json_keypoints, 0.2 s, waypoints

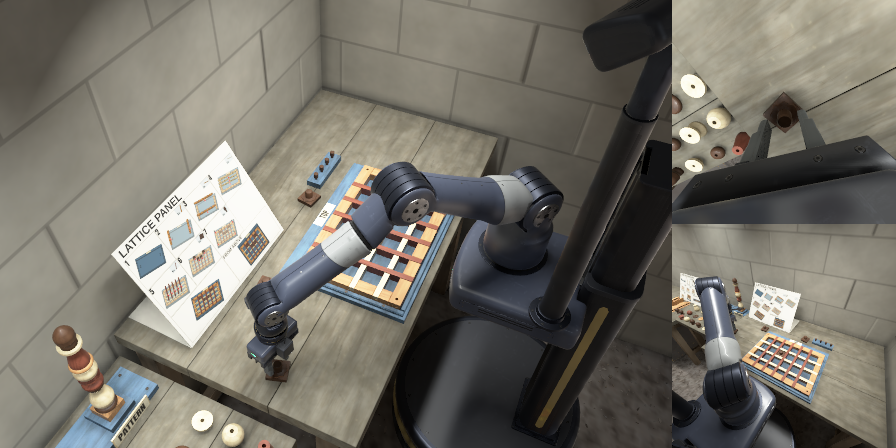R 453 478 46, 0 0 -100, -21 -98 0, 40. Base. Camera 36 1026 1227, 30 -61 -73, -90 -43 -1
{"arm": {"points": [453.1, 477.9, 166.3, 459.7, 507.2, 46.2, 446.9, 448.1, 46.3]}, "base": [0.0, 0.0, 0.000]}

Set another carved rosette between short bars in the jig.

{"arm": {"points": [453.2, 477.3, 159.7, 459.8, 506.7, 39.6, 447.0, 447.6, 39.7]}, "base": [0.0, -0.4, 0.000]}
